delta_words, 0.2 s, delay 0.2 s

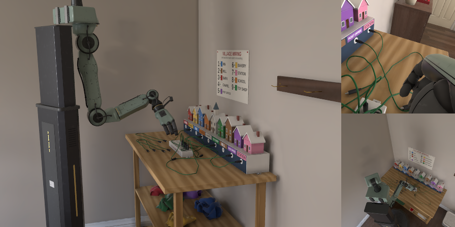R 19 486 2126, 36 92 13, 23 4 -97, 23, tips 22 27 129, 22 86 130, 8 52 90, -13 48 80. Base. Camera 613, 0 17 99, 100 2 0

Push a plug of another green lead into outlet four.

R left 85 down 44 away 66 tipnear 2 cw 1 close 1t500499500i500499501m500500499r500500499 B500500500
